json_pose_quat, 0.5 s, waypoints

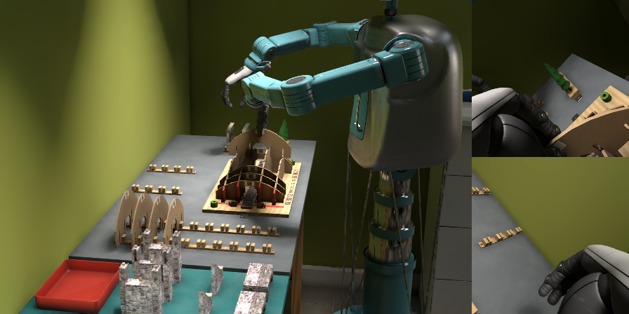R 501 -358 194, 0 0 -100, 100 1 0, 26, tips 15 27 124, 24 67 126, 7 67 126. L 426 -134 152, 5 -10 -99, 18 98 -9, 0, tips 15 -39 125, 24 -53 126, 6 -53 126. Base. Camera 563 2150 817, -2 -95 -31, -100 3 0
{"right": {"position": [0.501, -0.358, 0.194], "rotation": [0.000, 0.704, 0.710, -0.001], "gripper": 0.026, "thumb": [0.015, 0.027, 0.124], "index": [0.024, 0.067, 0.126], "middle": [0.007, 0.067, 0.126]}, "left": {"position": [0.426, -0.134, 0.152], "rotation": [0.032, 0.090, 0.994, -0.046], "gripper": 0.000, "thumb": [0.015, -0.039, 0.125], "index": [0.024, -0.053, 0.126], "middle": [0.006, -0.053, 0.126]}, "base": [0.000, 0.000, 0.000]}

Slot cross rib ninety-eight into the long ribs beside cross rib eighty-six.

{"right": {"thumb": [0.015, 0.026, 0.124], "middle": [0.007, 0.067, 0.125]}, "left": {"position": [0.425, -0.134, 0.111], "thumb": [0.016, -0.051, 0.120], "index": [0.022, -0.046, 0.123], "middle": [0.006, -0.047, 0.123]}}
